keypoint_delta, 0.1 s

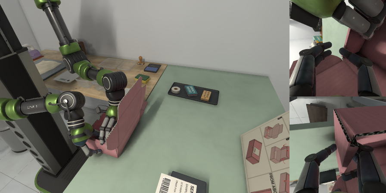R -214 559 394, 41 91 4, 27 -16 95, 8, tips 0 -10 143, 12 16 145, -12 15 146. L -164 490 378, -20 57 -80, 14 82 55, 18, tips 0 12 141, 12 -23 147, -12 -23 147. Base. Camera 588, -3 59 80, 100 4 0

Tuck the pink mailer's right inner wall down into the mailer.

R500499499503499508498502494t500503499i500499500m500496499 L500507499504522517497478486t500528506i500501500m500500501 B500500500
